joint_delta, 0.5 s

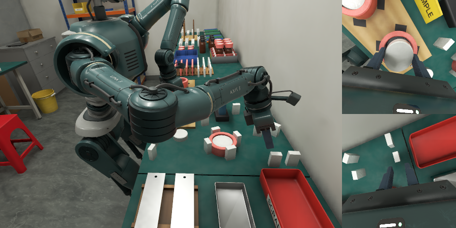R joints 84 47 -90 93 69 -75 -124, 567 -252 105, 33 -5 -94, -13 -99 1, 30. L joints 126 -1 -128 134 -89 49 -17, 263 53 87, 15 11 -98, 64 -77 1, 66. Torso joints 372. Base. Camera 351 -745 513, -12 84 -52, 99 9 -8

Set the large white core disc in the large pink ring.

L478488478492465491519499
